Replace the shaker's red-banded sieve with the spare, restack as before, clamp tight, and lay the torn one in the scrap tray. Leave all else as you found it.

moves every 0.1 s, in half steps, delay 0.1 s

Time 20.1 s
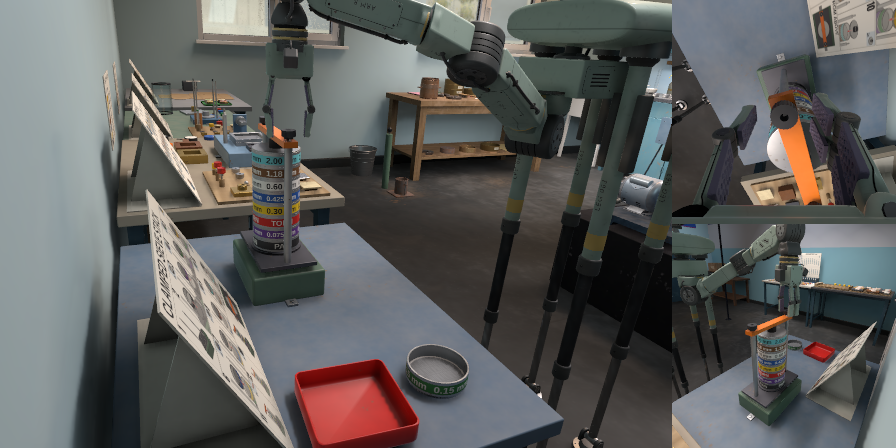C521 R479536473500600500400500510056e565501483

R500500500500612500500
R500500500500616500500
R500500500500612500500
R500500500500612500500
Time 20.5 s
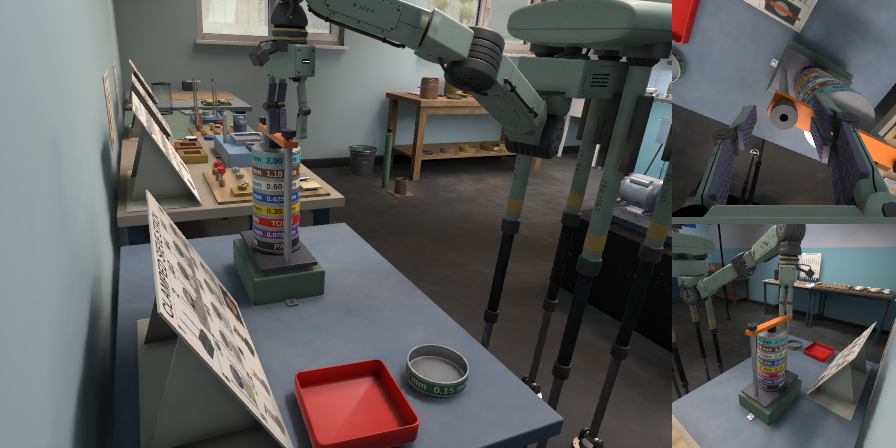C521 R479536473500600500432500573056e564503482

R500500500498614501500
R500500500498612501500
R500500500500614500500
R500500500500612500500
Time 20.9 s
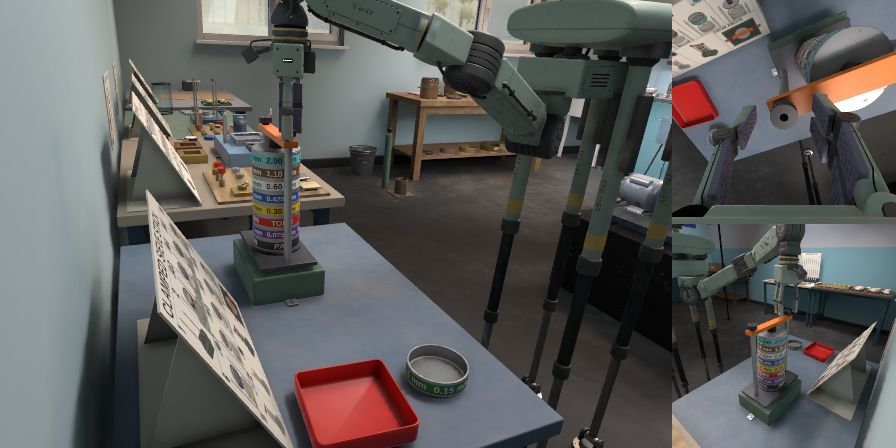C521 R479536473500600500520500598056e564505481

R500500500500612500468
R500500500500612500500
R498502501500604500500
R500502500500566500500
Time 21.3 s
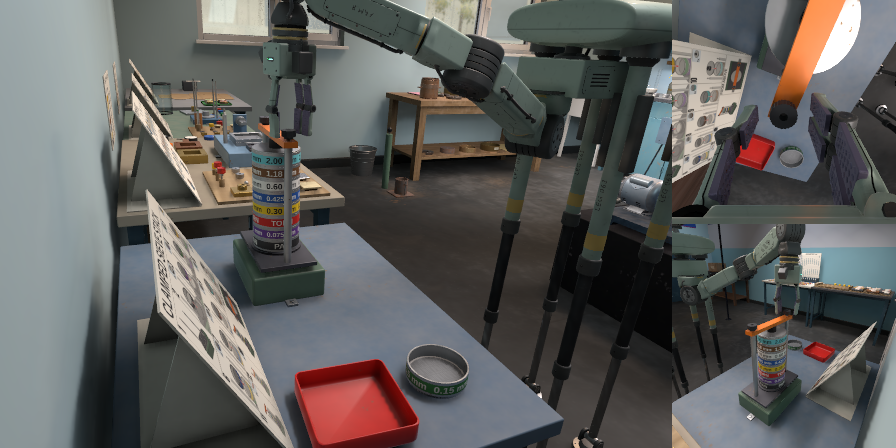C521 R479536473500600500580500560050e564506480

R500500500
hold
R500498500500500500500
R500498500500500500496
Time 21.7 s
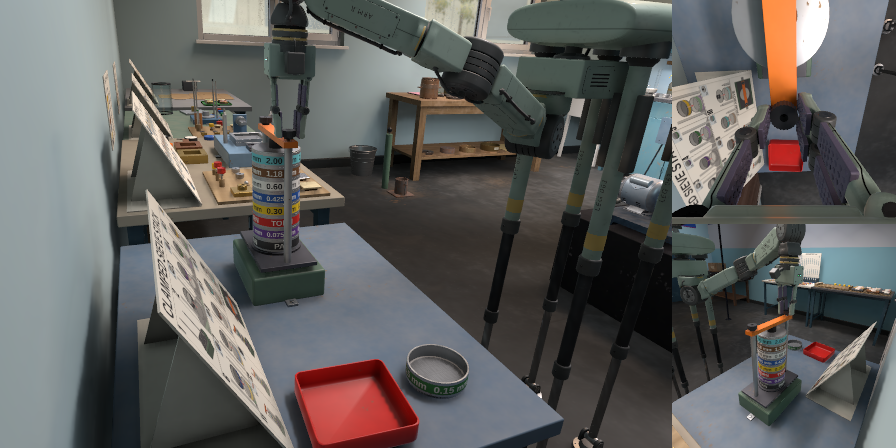C521 R479536473500600500594500534027e563507480

hold
hold
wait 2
R502496501
hold
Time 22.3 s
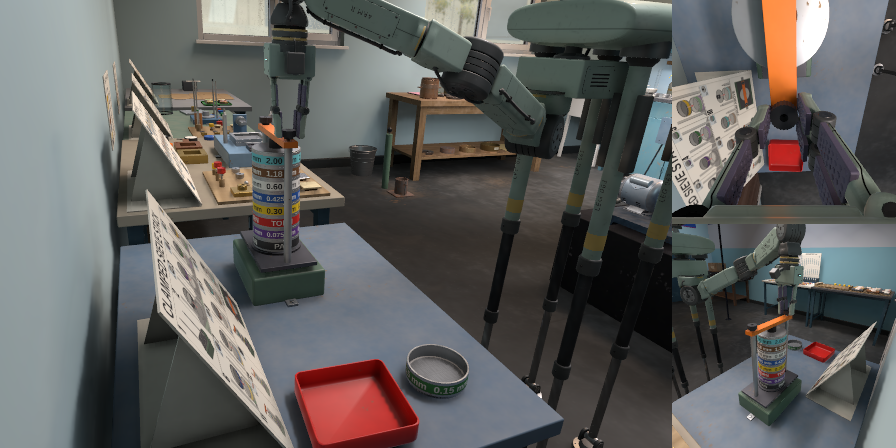C521 R479536473500600500594500534026e563507480

hold
R501496502500454500500
R501496502500408500500
R501496502500388500500
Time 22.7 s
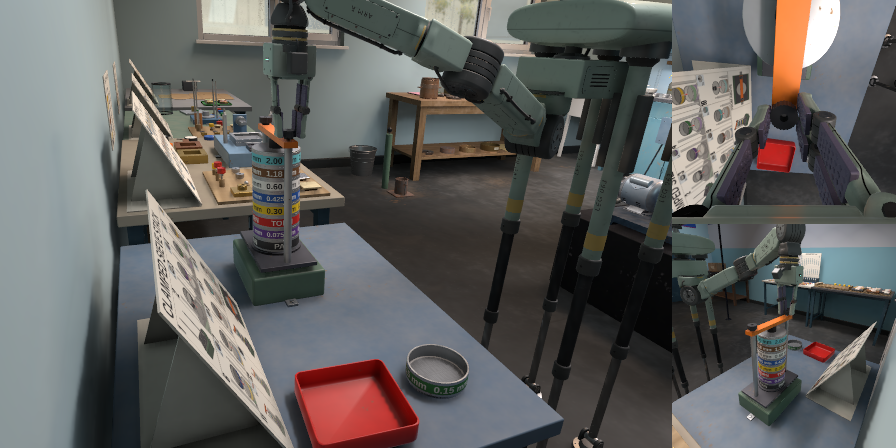C521 R479536473500600500584500554026e564506480

R502496499500386500500
R502496499500386500500e504486507
R500498500500388500500
R500498500500386500500
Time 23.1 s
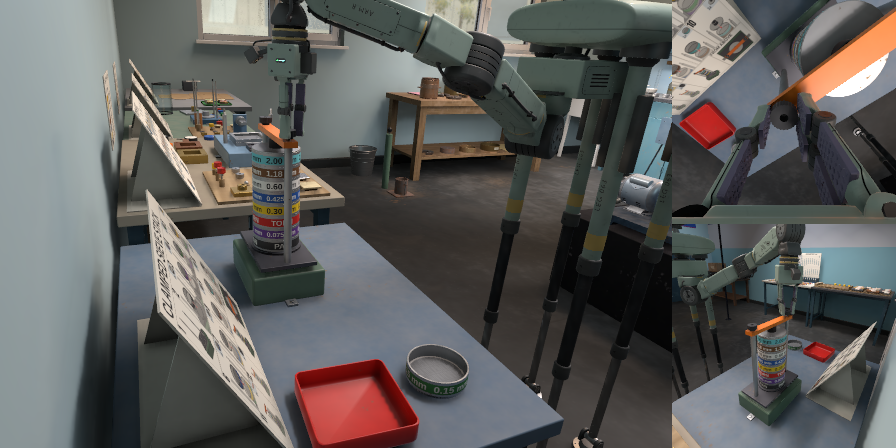C521 R479536473500600500517500599026e564504481

R500498500500384500500
R500498500500388500500
R500498500500388500500
R502498499500388500500
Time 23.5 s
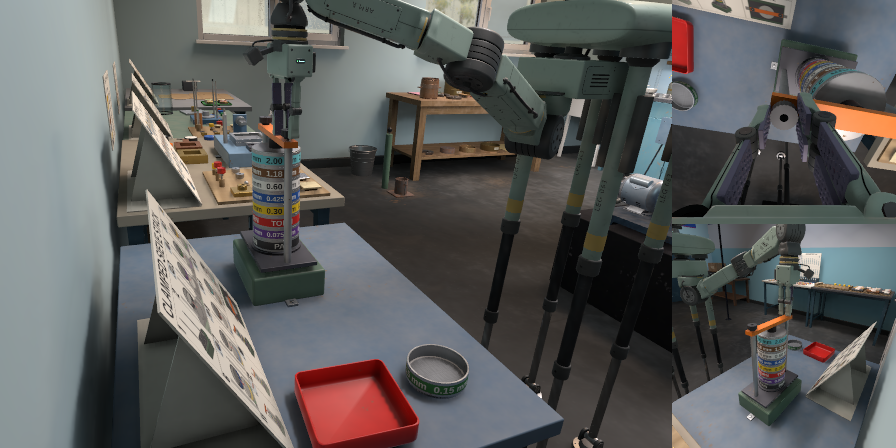C521 R479536473500600500430500571026e564502482

R502498499500386500500
R502498499500386500500
R500498500500386500500
R500498500500386500500
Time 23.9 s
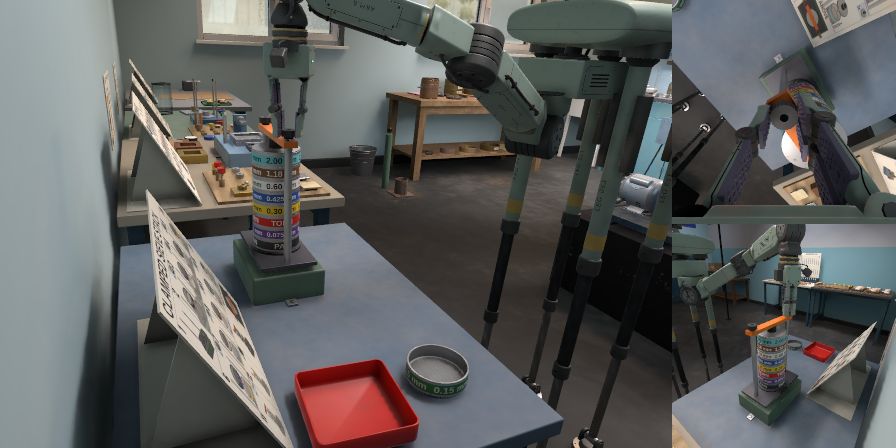C521 R479536473500600500400500497026e565501483

R502498499500384500500
R502498499500388500500
R502498499500388500500
R502498499500388500500
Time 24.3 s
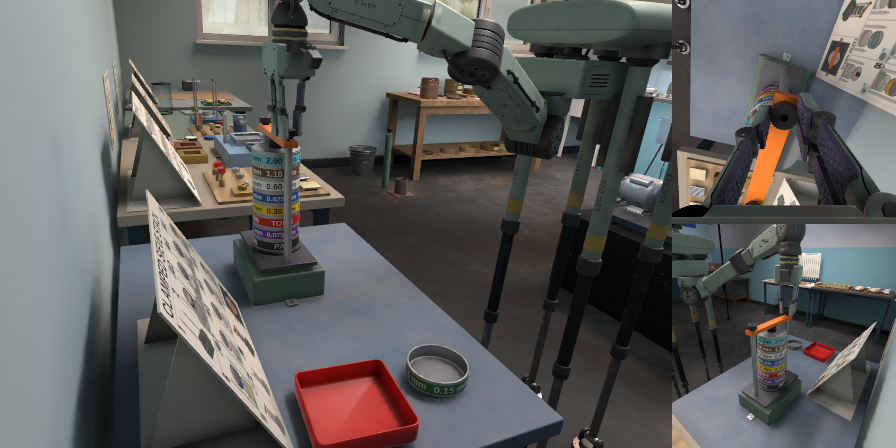C521 R479536473500600500437500422026e566499484

R502498499499404498530
R502498499499480498500
R502498499500562500500
R500502500500604500500
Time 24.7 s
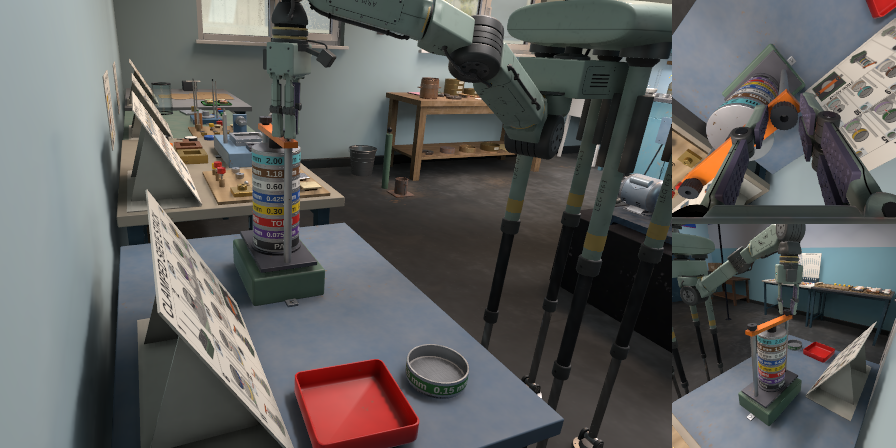C521 R479536473500600500460500408036e566498485

R500502500500614500500
R500500500500614500500
R500500500500612500500
R500500500500612500500
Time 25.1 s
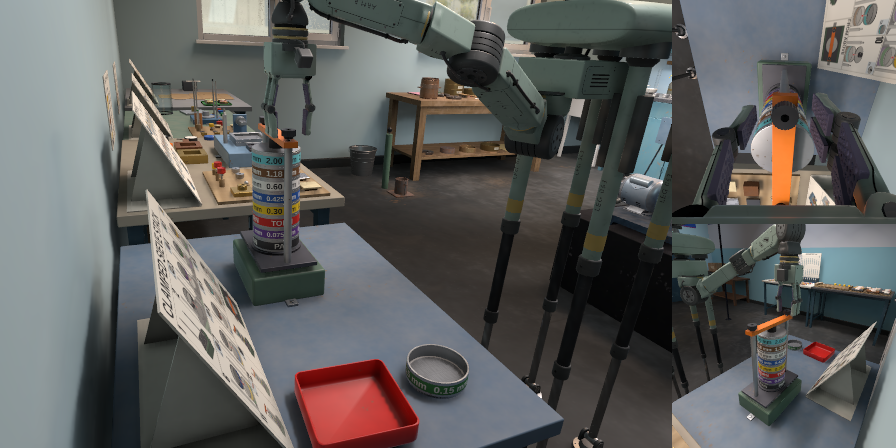C521 R479536473500600500405500468056e565500483

R500500500498614501500
R500500500498614501500
R500500500500614500500
R498502501500614500500
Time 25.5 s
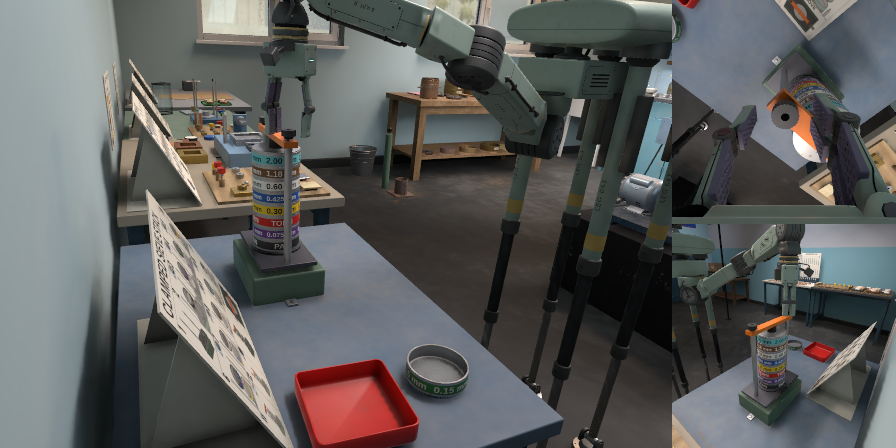C521 R479536473500600500412500548056e565502482

R498500501500614500500e498502499
R500500500500612500500
R500498500500614500500
R500500500500614500500
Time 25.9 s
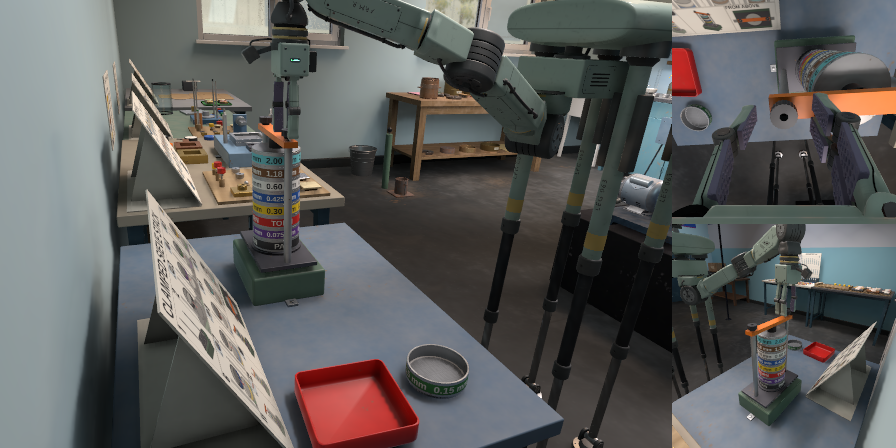C521 R479536473500600500478500598056e564503482

R500502500500612500500
R500502500500614500500
R500500500498614501500
R500498500500614500500
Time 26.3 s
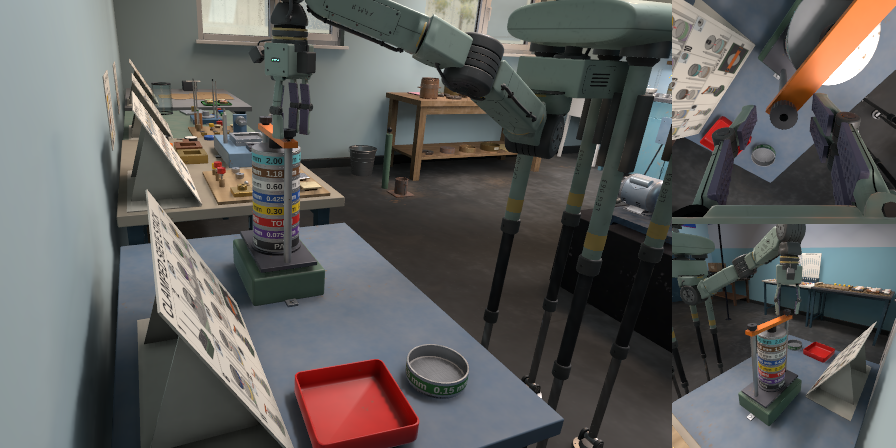C521 R479536473500600500565500576056e564505481

R500500500500614500500
R500500500500614500500
R500500500500612500500
R500500500500612500500
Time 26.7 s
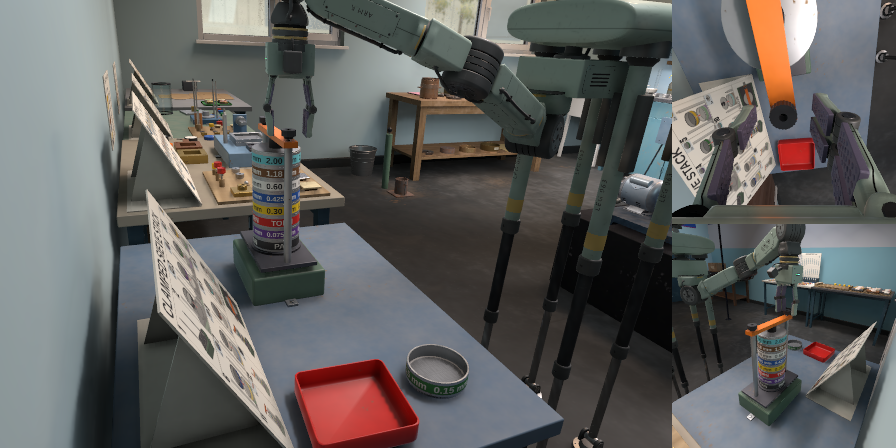C521 R479536473500600500599500512056e563506480

R500500500500614500500
R500500500500614500500
R500500500500612500468
R500502500500612500500
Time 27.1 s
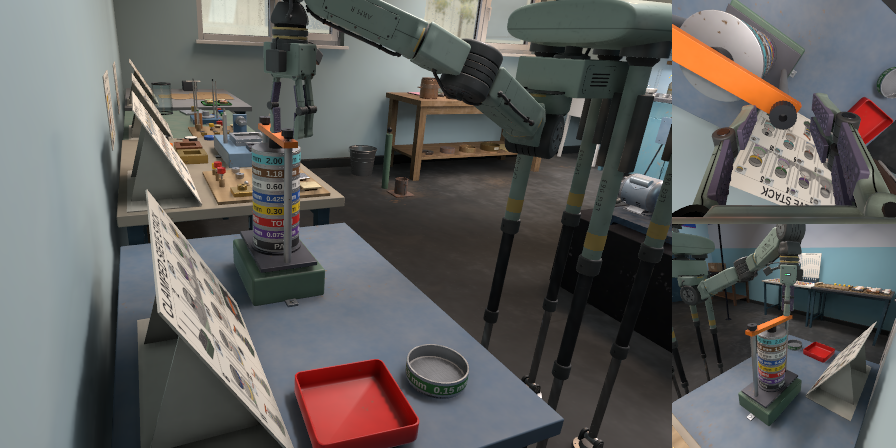C521 R479536473500600500568500426056e563508480

R500502500500604500500
R500500500500568500500
R500498500500524500500
hold
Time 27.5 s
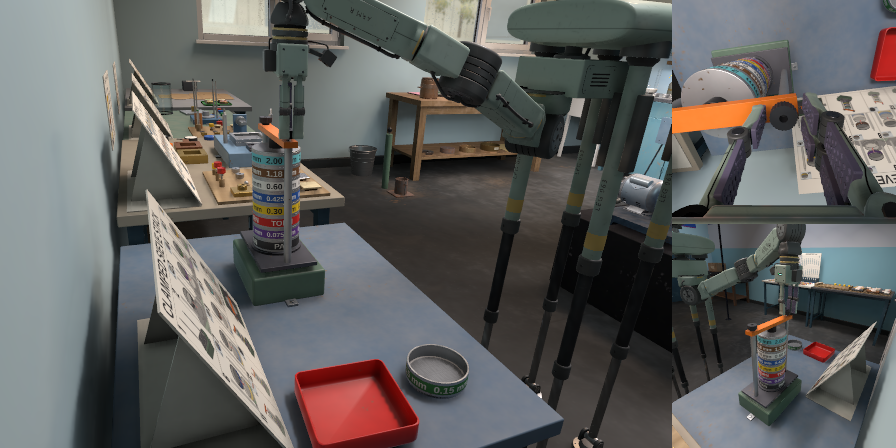C521 R479536473500600501524501403028e563509480

R500500500
hold
hold
R500500500498500501497
R500500500498492501497
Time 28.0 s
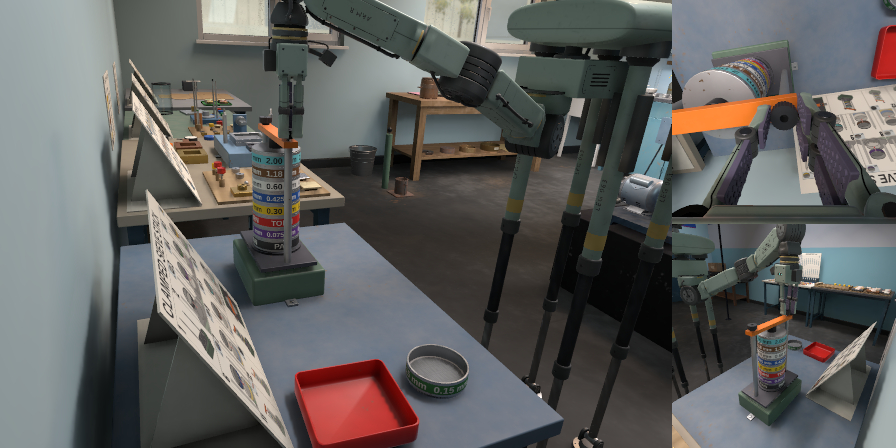C521 R479536473500600500524500403026e562509480

R500500500500454500497
R500500500500410500497
R500500500500390500500
R500500500500388500500
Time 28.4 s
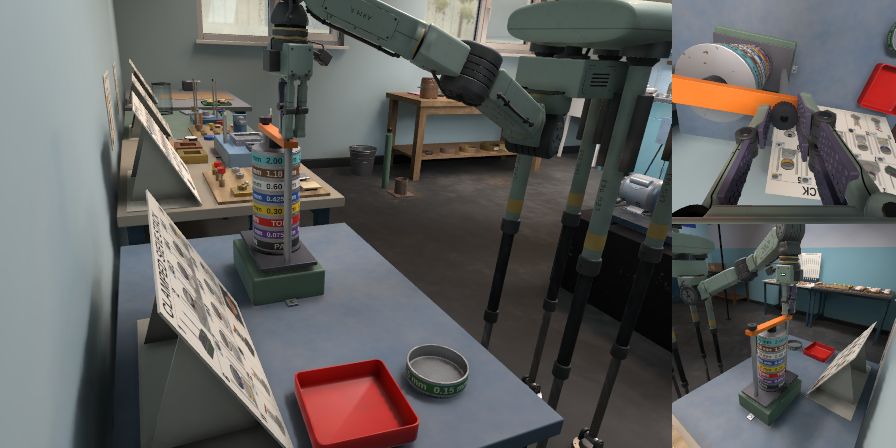C521 R479536473500600500570500429026e563508480

R502500499500386500500
R502500499500386500500
R502500499500386500500
R502500499500386500500
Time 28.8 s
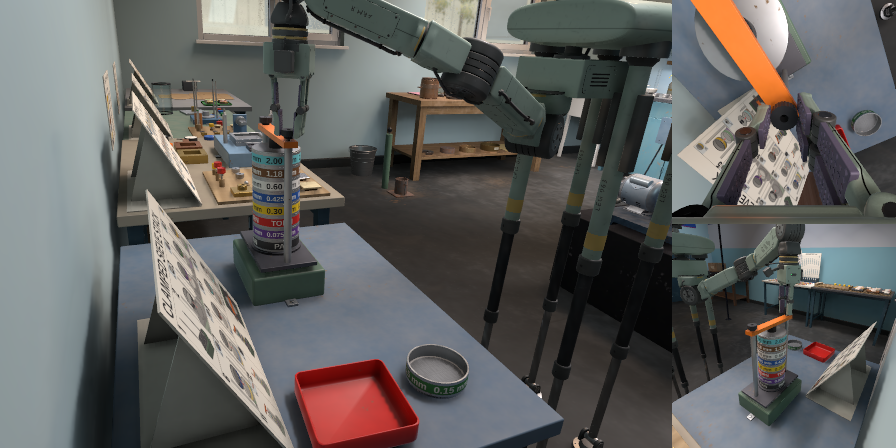C521 R479536473500600500600500494026e563507480

R502500499502386499500
R502500499502388499500
R502500499500388500500
R502500499499388498500
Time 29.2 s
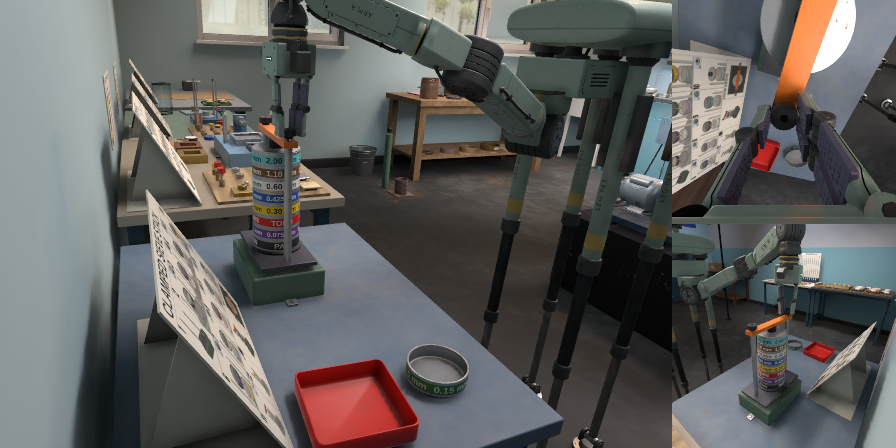C521 R479536473499600500563500578026e564505481

R502500499499388498500
R502500499500386500500e506486505
R502500499500384500500
R502500499500386500500
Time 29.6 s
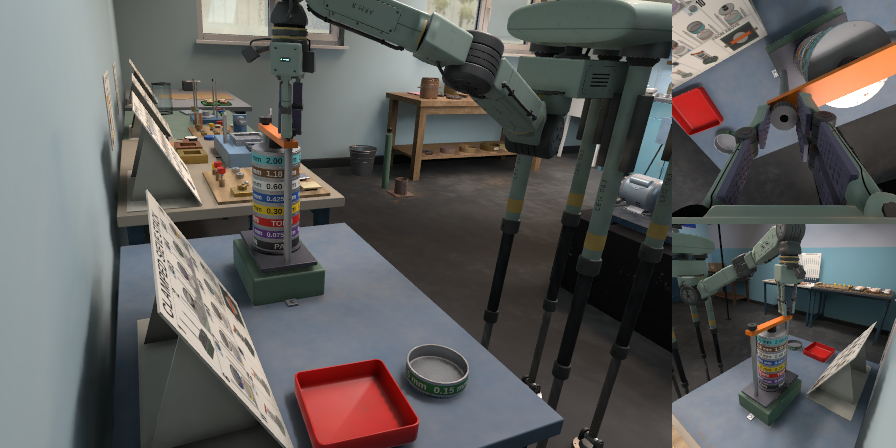C521 R479536473500600500495500600026e564504481

R502500501500388500500
R502500501502388499500
R502502501502386499500
R502500501499386498500
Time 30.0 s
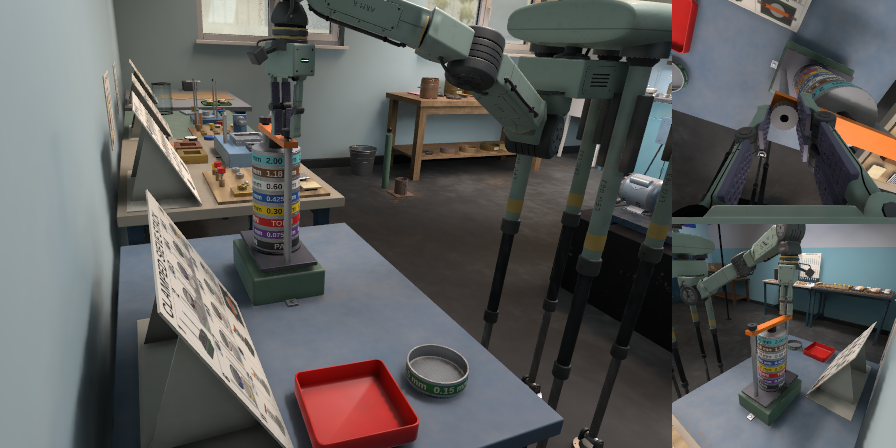C521 R479536472500600500423500563026e565502482

R501500502499388498500
R500502500500388500500
R500502500500386500500
R500502500500386500500
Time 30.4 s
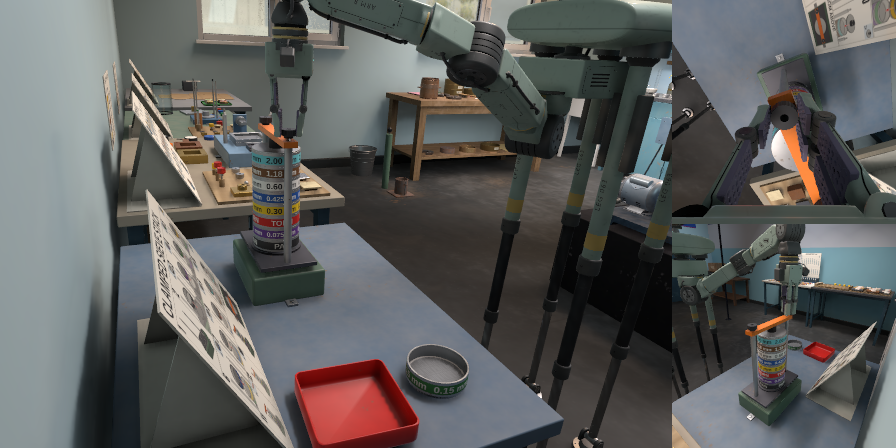C521 R479536473499600500401499485026e565500483

R500502500500388500500
R500502500502384499500
R500502500502384499500
R500502500500404500529
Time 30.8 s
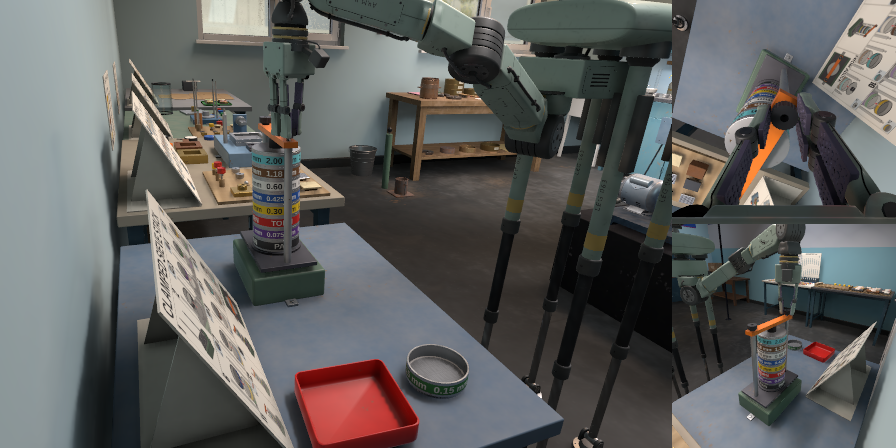C521 R479536473500600500444500417026e566499484

R502502499499478498500
R500500500499562498500
R500500500500604500500
R500500500500610500500
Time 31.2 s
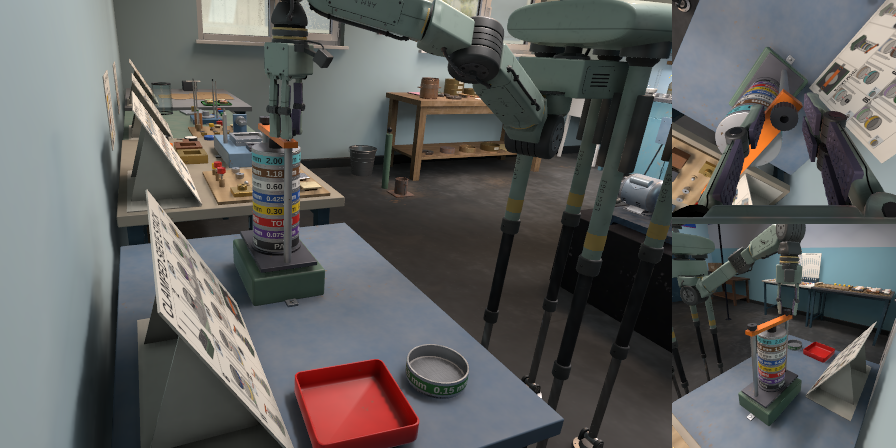C521 R479536473500600500442500418044e565498484

R500500500500612500500
R500500500500612500469
R500500500500610500500
R500500500500604500500
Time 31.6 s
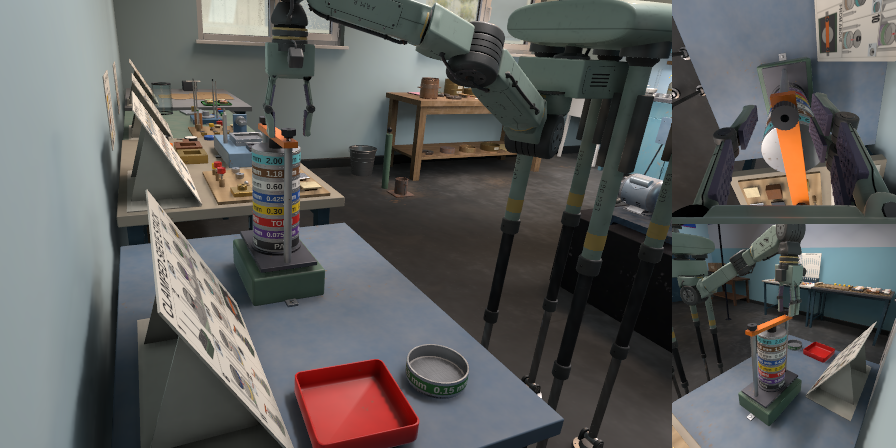C521 R479536473500600500401500488053e565501483

R500500500500564500500
R500500500500526500500
hold
hold
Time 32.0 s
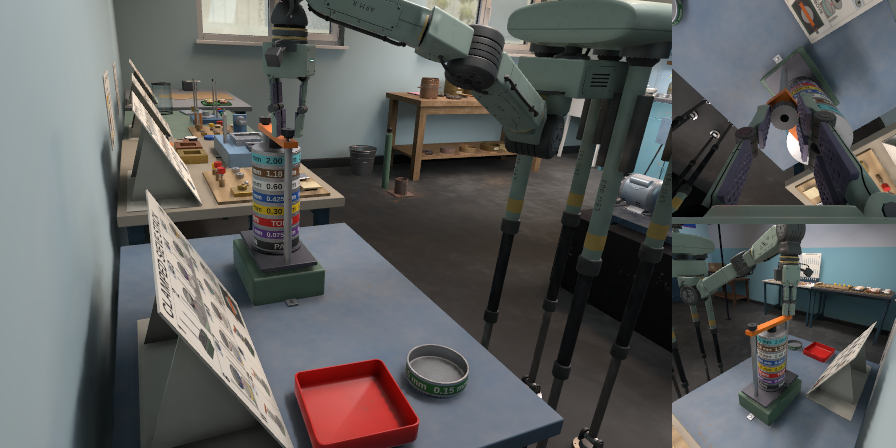C521 R479536473500600500404500527026e565502483

R500500500500500500497
R500500500500500500497
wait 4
R500502500
hold
hold
R500502500500458500500
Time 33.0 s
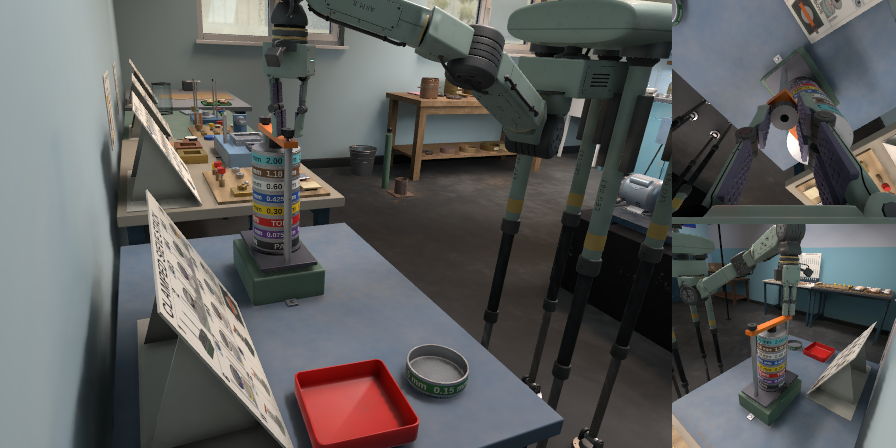C521 R479536473500600500404500527026e565502482

R500502500500416500500
R500502500500400500500
R500502500500402500500
R500502500500400500500e504486507
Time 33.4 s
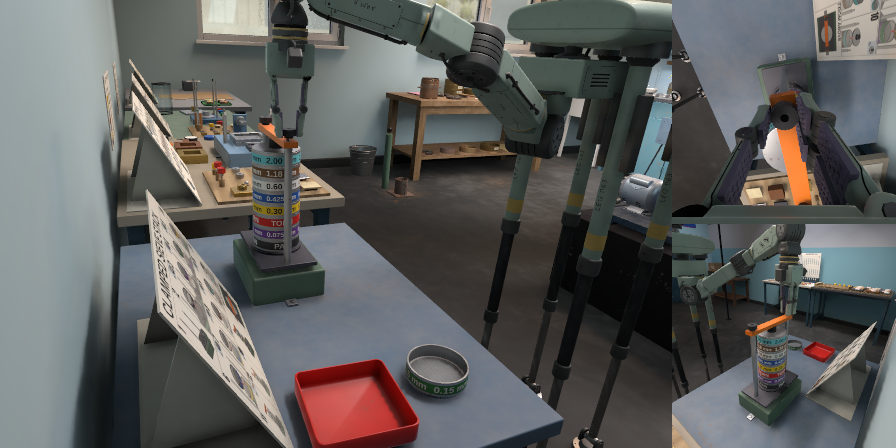C521 R479536473500600500404500470026e565501483

R500502500500400500500
R500502500500402500500
R500500500500408500500
R502490499500440500500
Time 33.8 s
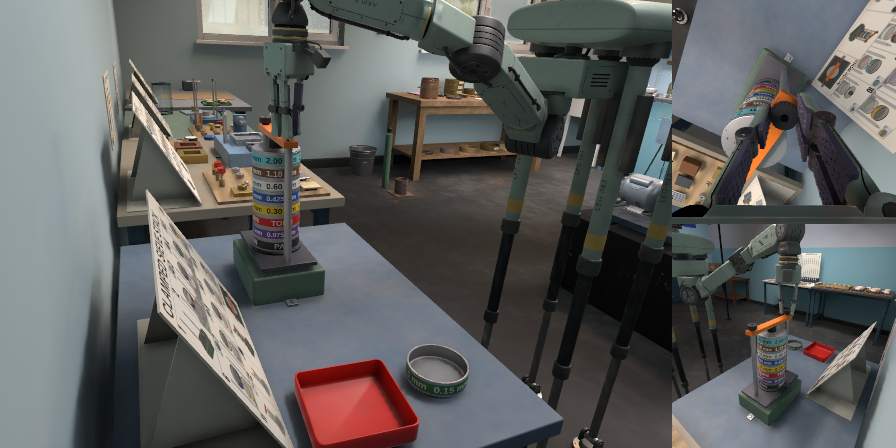C521 R479536473500600500448500414026e566498484

R502480499500476500500
R502482499
hold
hold
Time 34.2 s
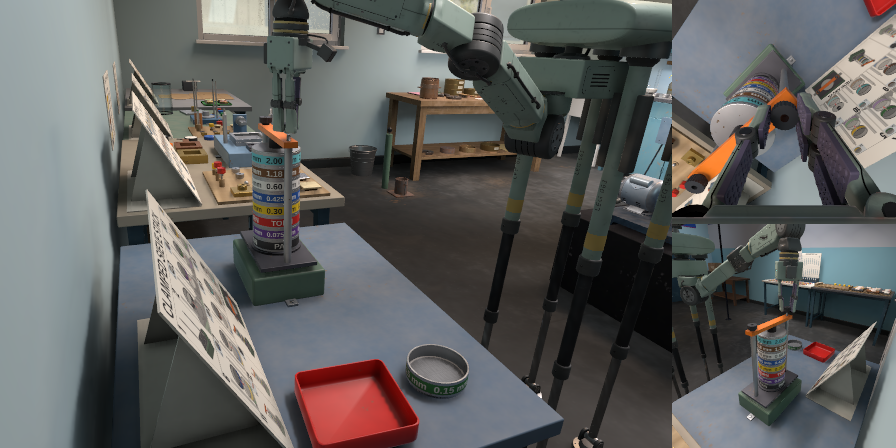C521 R479533473500600500465500406026e565497486

hold
R507498523500510500500
R517498549500518500500e524490483
R528496575500528500500e534492473
R535498592500534500500e533494471
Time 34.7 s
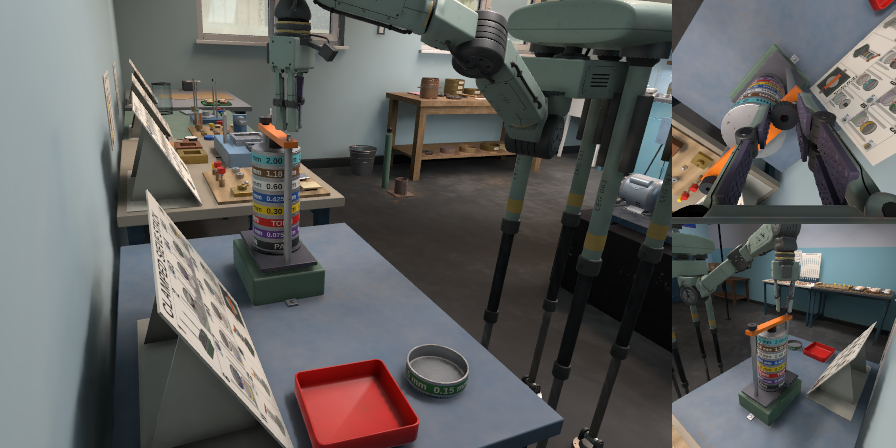C521 R481533478500600500459500409026e568496484

R536498602500536500500e528492481
R536500602501538498500e517498487
R535504598501538498500e502514485
R532512595502538499500e498518486
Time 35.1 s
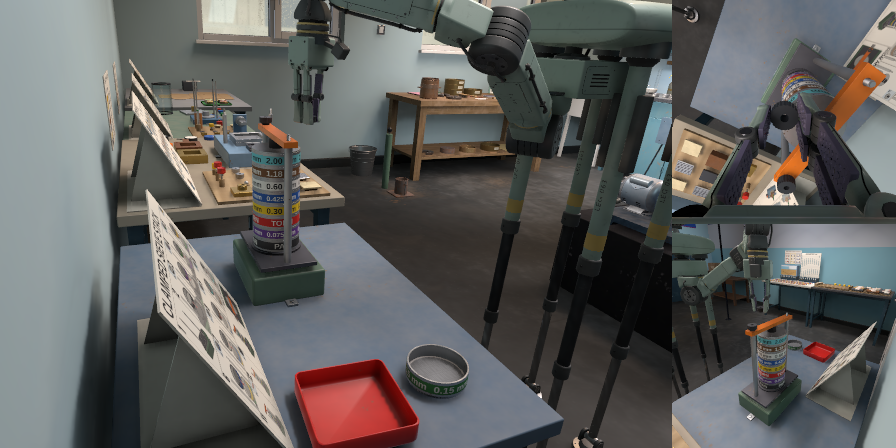C521 R489533498499600499437499423026e574494480

R528524581502538499500
R525538570501538498500
R519556557501538498500
R513570544502538499500
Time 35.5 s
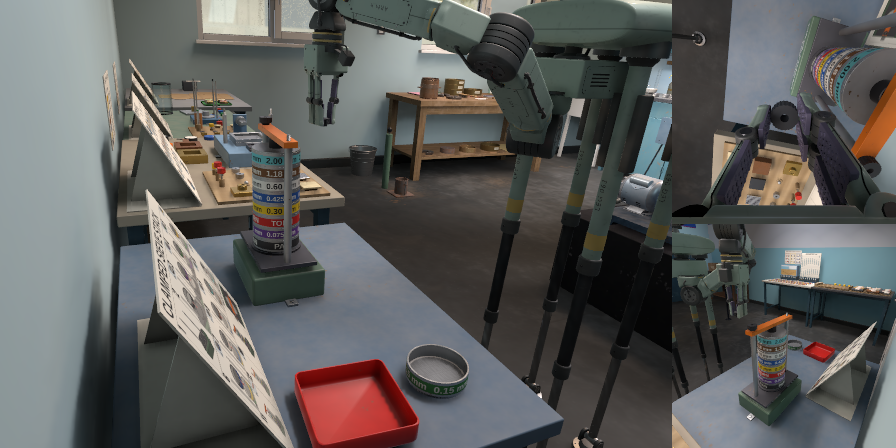C521 R495539517500600499416499446026e574498477

R507586529502538499500
R504598520502540499500
R500606513502540499500
R498608509500538500500e484562480
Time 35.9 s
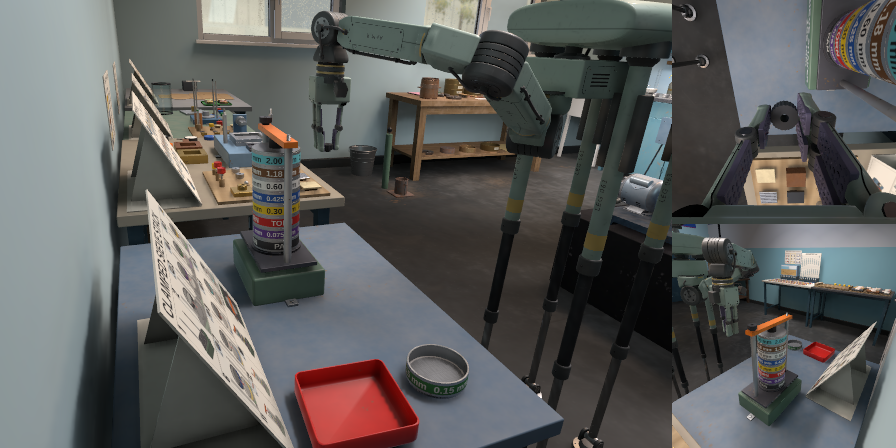C521 R497555523500600500405500469026e572505474

R500608508500536500500
R500610508500538500500
R498608509500538500500
R498606509500538500500
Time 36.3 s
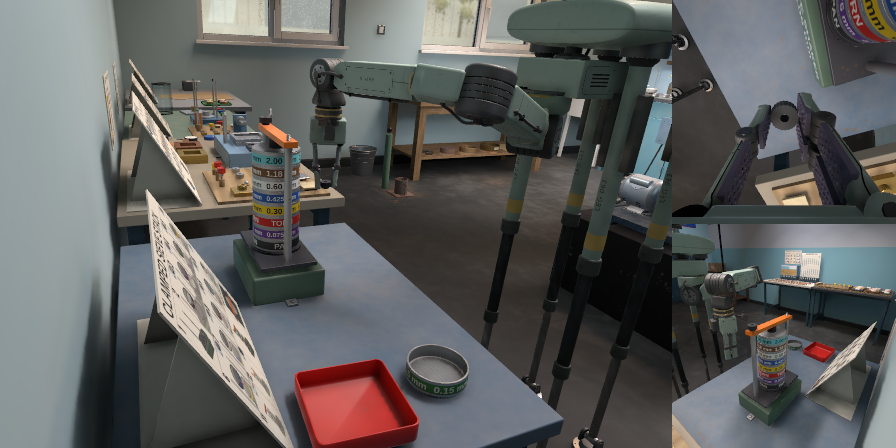C521 R497582525500600500400500500026e567521470

R500608508500538500500
R500606508501536502500
R500606508501536502500
R498596509500534500500
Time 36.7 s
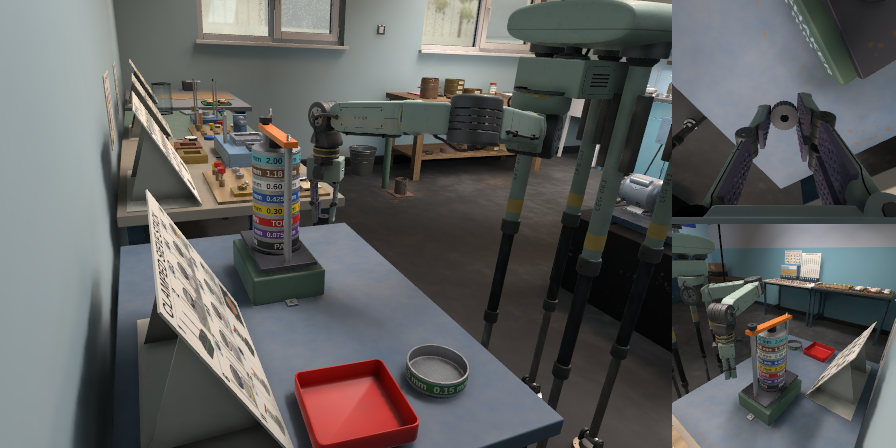C521 R497602527500600500403500525026e565530469

R500578506500528500500
R499556504501520502500
R501536502501514502500
R500524500500510500500
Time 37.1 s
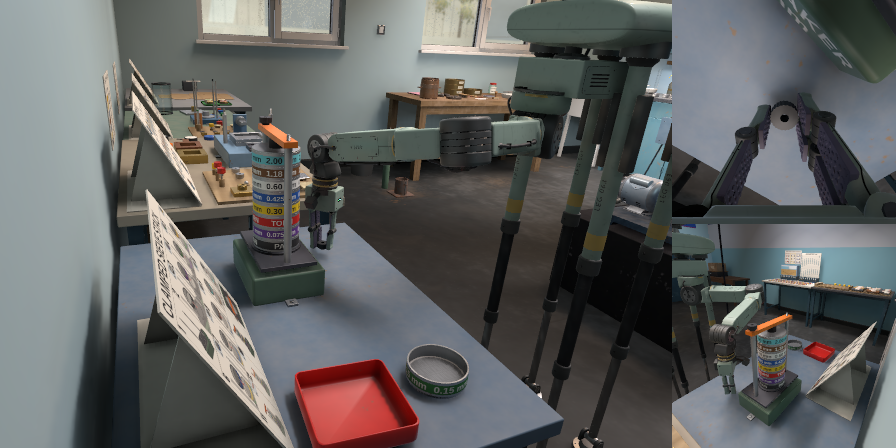C521 R496620528500600500410500544026e563539470

R499514498
R500508500500502500515
R500502500
hold
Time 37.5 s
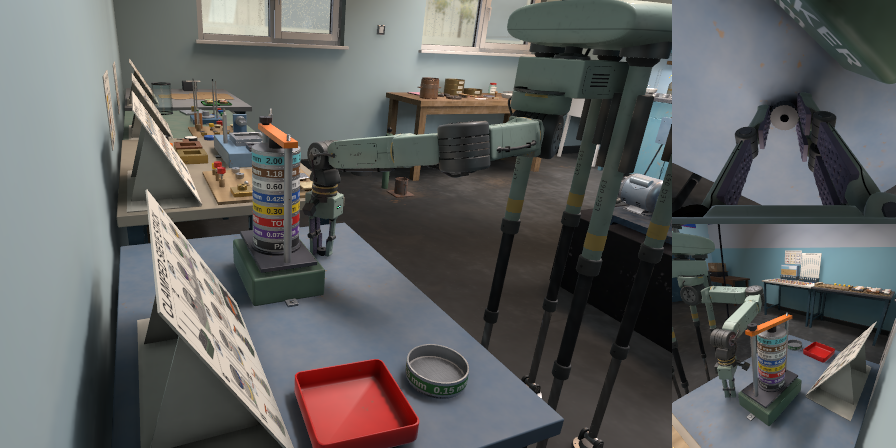C521 R496623528500600500413500549026e562541470

R500498500
hold
hold
hold
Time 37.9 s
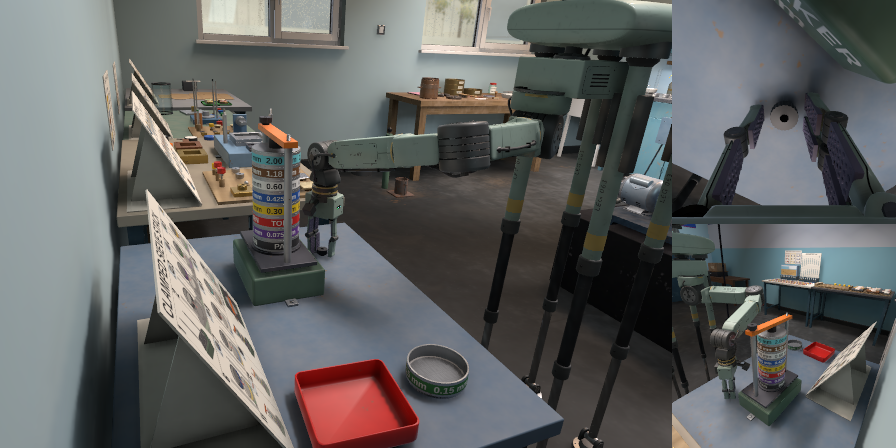C521 R496623528500600500413500549041e562541470

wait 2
R500476500500508500500
R500450500500516500500
R498422499500526500500e509468495
R493404498500532500500
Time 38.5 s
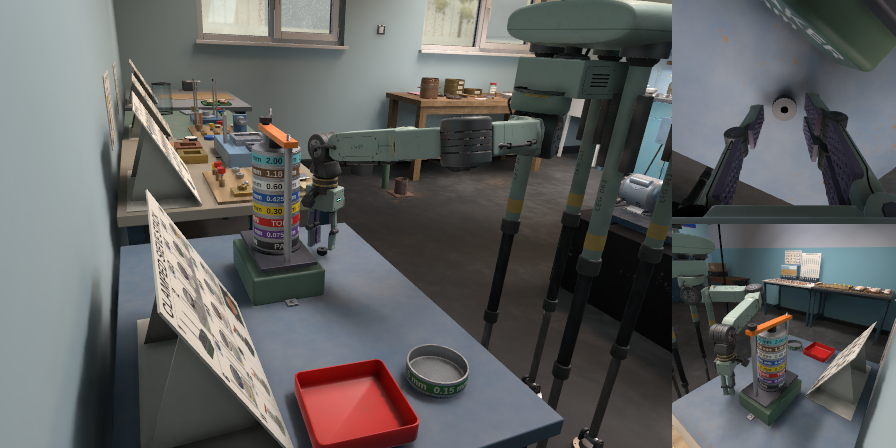C521 R496613528500600500419500558041e563537469

R491396498500536500500
R491396498500536500500
R493396496500536500500
R493396496499536498500
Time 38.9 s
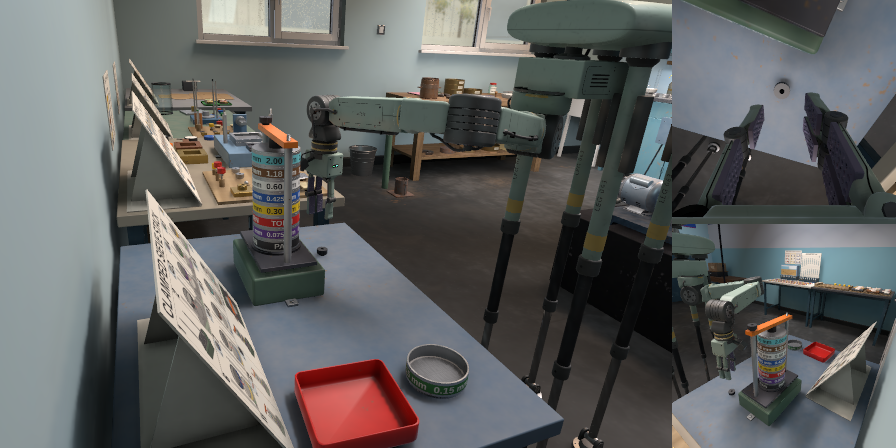C521 R495591528499600500437500578041e565526470

R491394496499538498500
R491394498500538500500
R491394498500536500500
R493394498500536500500
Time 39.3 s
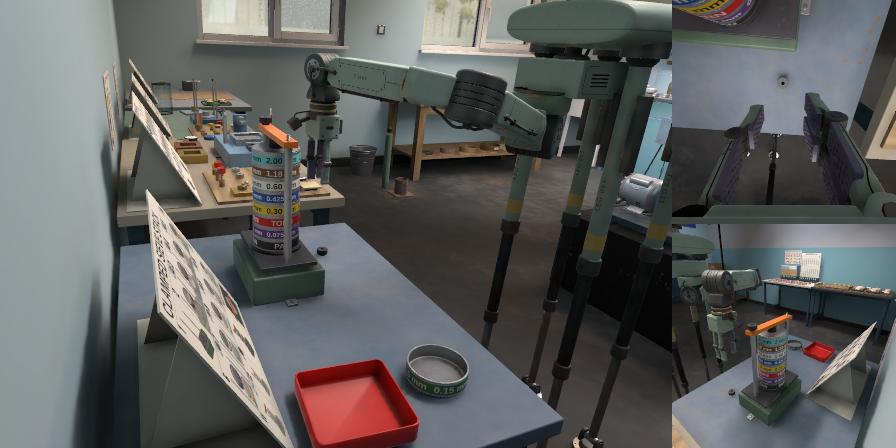C521 R493568527500600500461500592041e565517473

R491396498499536498500
R489400497499536498500
R479408492500538500500
R471418488498538501500
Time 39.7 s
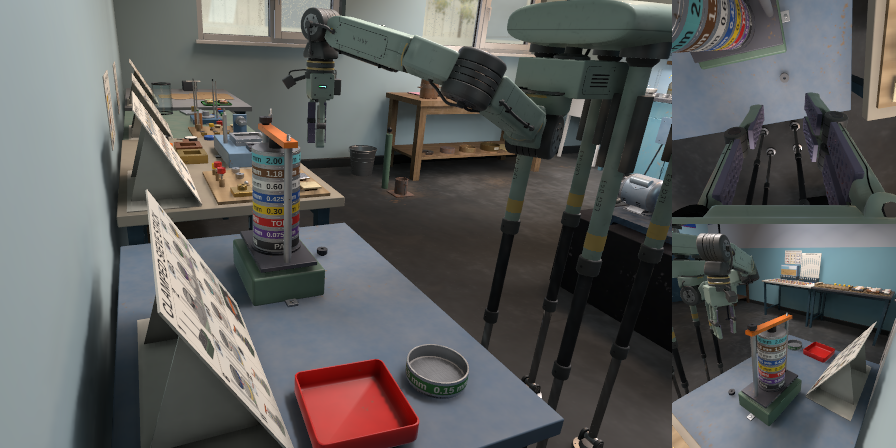C521 R490546526500600501488499599041e563509479

R459432481498536501500
R447446476500536500500
R433462470500538500500
R421476465498536501500
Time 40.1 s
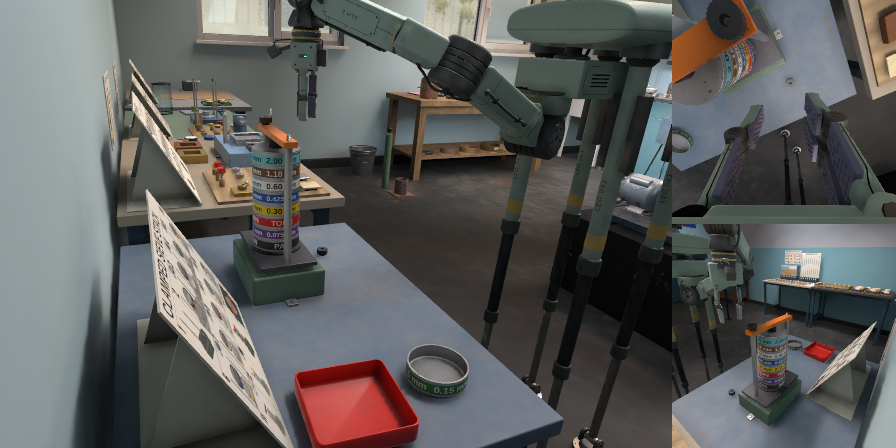C521 R481534522501600501512499599041e559506486

R420488463498532501500
R423496464499530502500
R442506473497524503500
R464514484497518503500
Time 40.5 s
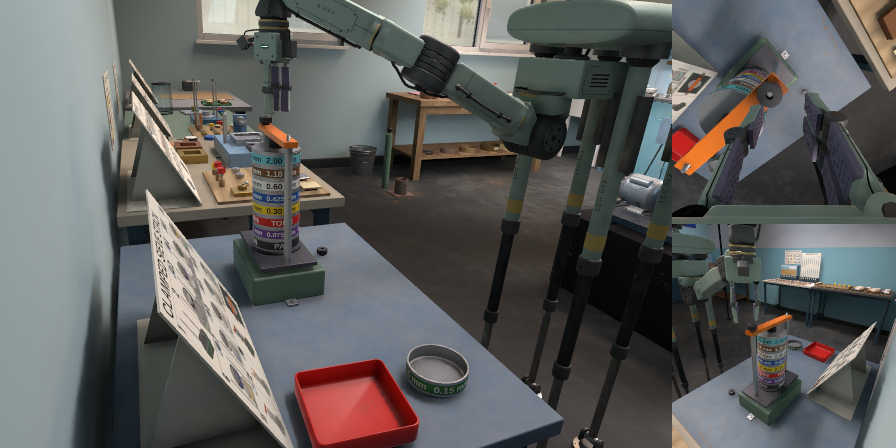C521 R464532515501600501537499593041e546507507

R480520489497512503500
R492522494498508501476
R497518497498506501500
R498510501
